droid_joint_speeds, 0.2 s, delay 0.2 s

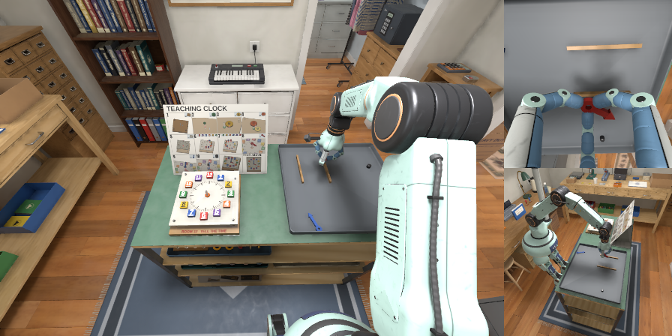R joints 8 42 77 0 55 23, 587 -82 111, 0 -1 -100, 86 -52 1, 16, tips 0 -16 131, 14 8 131, -14 8 131. Torso joints 304. Base. Head 0 50. Camera 47 210 702, 64 0 -77, 0 -100 0

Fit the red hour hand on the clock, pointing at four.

[-0.48, -0.15, 0.32, -0.05, -0.15, 1.39, 0.99, 0.000, 0.000, 0.000, 0.000, 0.000, 0.000, 0.000, 0.000, 0.000, 0.000, 0.000, 0.000, 0.00, 0.00, 0.00]
